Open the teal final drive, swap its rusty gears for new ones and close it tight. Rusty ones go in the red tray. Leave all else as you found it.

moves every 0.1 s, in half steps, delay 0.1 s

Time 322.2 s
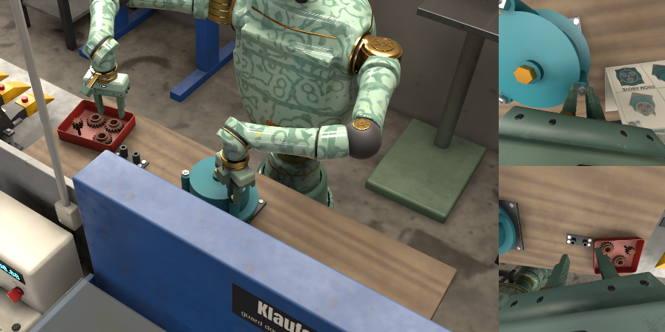C545 R408797598500600500402500519048e406743670 L492813538498600501548502412016e565749526

L503498498498606501500
L503500498500606500500
L503500498498606501500
L502500496498606501500
L502500496497606499500
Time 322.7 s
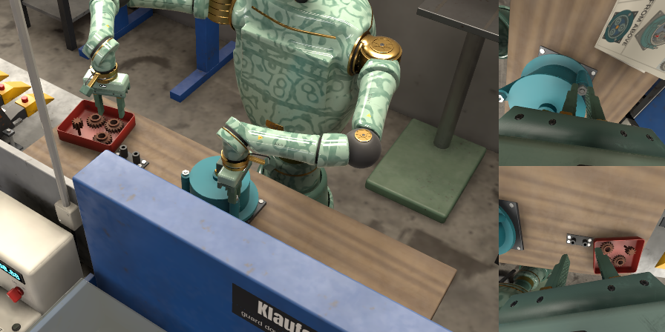C545 R408797598500600500402500519048e406743670 L492813538498600502452500412016e566756526

L502500496497606499500
L502500496498606501500e501532504
L502500496498606501500
L501500494498606501500
L501500494498606501500
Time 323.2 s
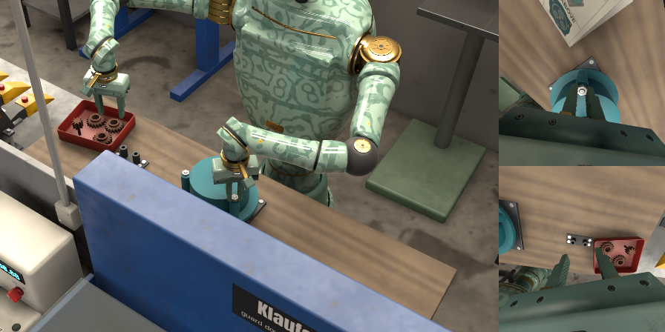C545 R409797598500600500402500519048e406744670 L492813538499600502400499494016e565764527

L501500494498606501500
L499500496498606501500
L499500496497606502500e497534509
L499500496499606503500
L499500496498606501500
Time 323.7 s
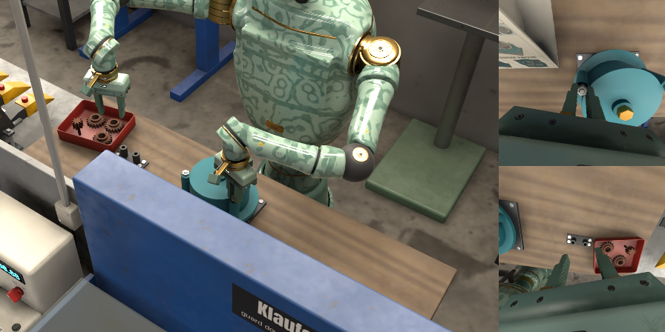C545 R409797598500600500402500519048e406744670 L493813538499600502441498581016e564771529

L498500497498606501500
L498500497498606501500e492534517
L498500497499606503500
L498498497499600503510
L498498497498562501500
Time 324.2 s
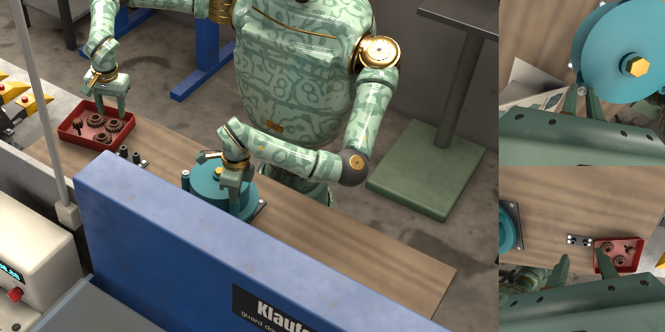C545 R409797598500600500402500519048e406743670 L493814538499600501536499593019e563779533

hold
L499500503
L499500503500494500500
L501500502500456500500
L500498500501414502500e507482488
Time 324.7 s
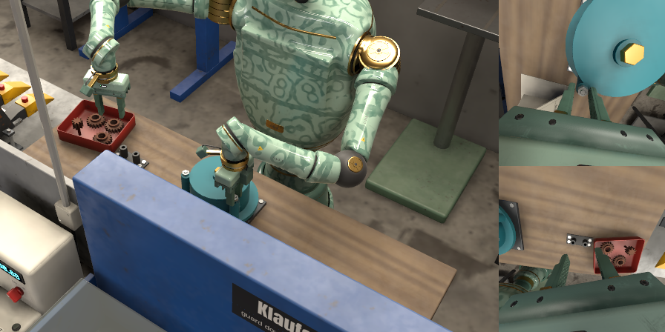C545 R409797598500600500402500519048e406743670 L492814538499600501547499588026e562781534

L502498499501396502500
L503498501500394500500
L501498502500394500500
L501498502500394500500e506476491
L501500502500394500500
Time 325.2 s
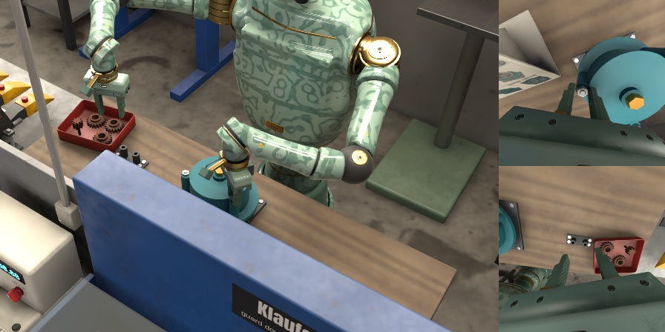C545 R409797598500600500402500519048e406744670 L492814537499600501453499588026e564773530

L501500502500394500500
L500498500501394502500
L502498499501394502500
L503498501502394499500e503478493
L501498502502396499500
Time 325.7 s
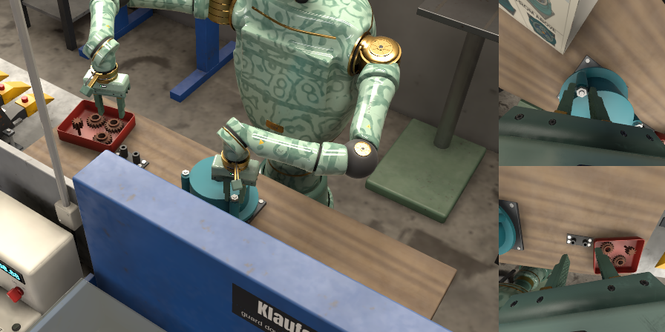C545 R409797598500600500402500519048e406744670 L492814537498600501400498508026e565766528

L500500500500394500500
L500498500500394500500
L501498502500394500500
L501498502500394500500
L501498502500394500500
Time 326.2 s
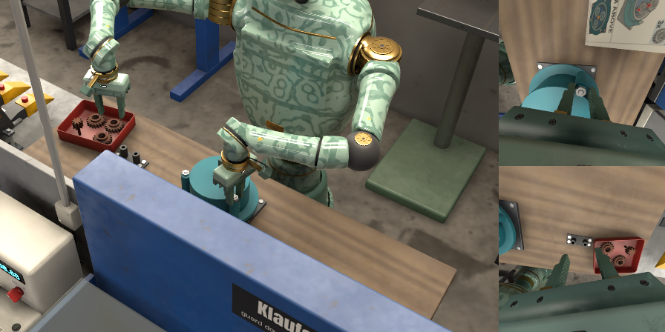C545 R409797598500600500402500519048e406744670 L492814537498600500440499420026e566758526

L501498502500394500500e497478499
L500500500501394502500
L502500499501394502500
L503498501502394499500
L501498502502396499500
